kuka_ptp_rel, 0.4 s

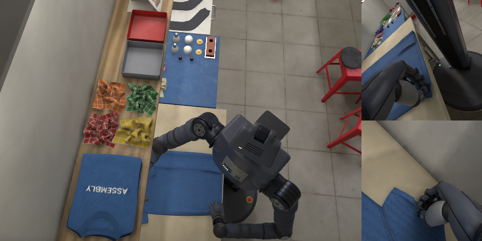R joints 30 28 -30 68 63 -56 -44, 599 -227 15, 1 1 -100, 67 75 2, 0, tips 16 45 120, 21 58 124, 4 60 123, -13 59 122, -28 61 109. L joints 4 27 -42 112 63 -94 -87, 231 74 15, -4 -3 -100, 73 68 -5, 0, tips 17 -44 120, 21 -59 124, 4 -59 124, -12 -59 122, -28 -61 109. Torso joints 751. Base. Camera 541 49 1784, -29 -27 -92, -70 72 1

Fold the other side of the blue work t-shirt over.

R: PTP_REL {A1 -0.69, A2 0.69, A3 0.27, A4 1.01, A5 0.23, A6 -0.11, A7 0.12}
R: SET_thumb({thumb_x 0.6, thumb_y 2.8, thumb_z -0.9})
R: SET_index({index_x -0.5, index_y -2.7, index_z -0.2})
R: SET_middle({middle_x 0.0, middle_y -2.2, middle_z -0.5})
R: SET_ring({ring_x 0.0, ring_y -1.3, ring_z 0.0})
R: SET_little({little_x -0.1, little_y -2.1, little_z 0.0})
L: PTP_REL {A1 -0.27, A2 -0.27, A3 -0.42, A4 0.44, A5 -0.49, A6 0.12, A7 0.56}
L: GRIP(0.5)
L: SET_thumb({thumb_x 0.1, thumb_y -2.5, thumb_z -0.9})
L: SET_index({index_x -0.3, index_y 2.4, index_z -0.8})
L: SET_middle({middle_x -0.1, middle_y 2.7, middle_z 0.1})
L: SET_ring({ring_x 0.0, ring_y 2.2, ring_z 0.0})
L: SET_little({little_x -0.1, little_y 2.5, little_z 0.0})
